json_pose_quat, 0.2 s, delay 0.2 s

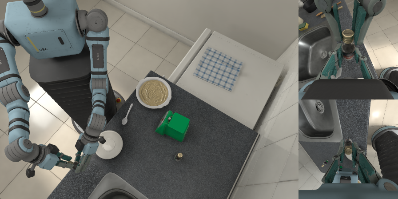R 576 3 209, 12 33 -94, -76 -58 -30, 20. L 580 32 149, 54 -53 -65, -82 -49 -28, 32. Camera 757 306 1106, -41 8 -91, 18 98 1
{"right": {"position": [0.576, 0.003, 0.209], "rotation": [0.179, -0.887, 0.424, 0.019], "gripper": 0.020}, "left": {"position": [0.580, 0.032, 0.149], "rotation": [0.081, 0.761, -0.497, 0.409], "gripper": 0.032}}

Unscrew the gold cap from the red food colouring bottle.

{"right": {"position": [0.576, 0.004, 0.210], "rotation": [0.175, -0.982, 0.036, -0.055], "gripper": 0.000}, "left": {"position": [0.580, 0.032, 0.148], "rotation": [0.081, 0.763, -0.496, 0.406], "gripper": 0.000}}
